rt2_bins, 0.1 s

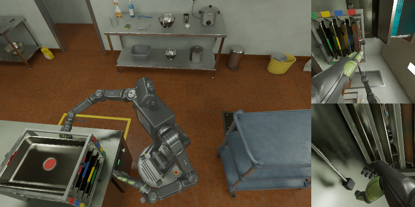R 637 -480 68, 36 -31 -88, 65 76 0, 50, tips 15 14 124, 21 80 126, 4 79 125, -13 80 122, -27 82 109. L 338 195 345, -33 -79 51, -82 51 25, 28, tips 55 -104 75, 27 -143 97, 5 -151 105, -18 -145 97, -40 -124 84. Base. Camera 368 630 1406, -32 -54 -78, -82 57 -5

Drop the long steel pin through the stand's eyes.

0 127 127 120 128 128 128 121 128 128 128 128 128 128 128 128 128 128 128 128 128 128 128 127 128 128 128 128 128 179 128 128 128 128 128 128 128 128 128 128 128 128 128 128 128 128 128 128
